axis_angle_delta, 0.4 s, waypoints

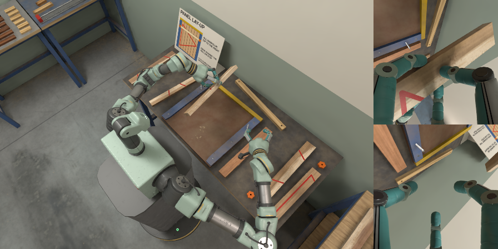R 511 -244 1100, 65 54 -53, 34 42 84, 66, tips 0 -41 146, 35 21 147, -35 20 147. L 574 96 1147, 54 -58 -61, 82 54 21, 34, tips 0 15 140, 31 -6 145, -27 -10 145. Base. Camera -11 -448 2163, 26 40 -88, 75 -66 -8

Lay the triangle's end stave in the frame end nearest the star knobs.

right position: -2.2 -13.4 -8.4; rotation: -1.00 -0.03 -0.08 32.7; gripper: 6.6; thumb: 0.0 0.0 0.0; index: 0.1 0.1 0.0; middle: 0.0 0.0 0.0
left position: -2.9 2.3 -5.4; rotation: 0.86 0.37 0.36 31.6; gripper: 2.0; thumb: 0.0 -0.1 0.0; index: -2.6 0.3 -1.0; middle: 2.2 0.7 -0.9
base: 0.0 0.0 0.0
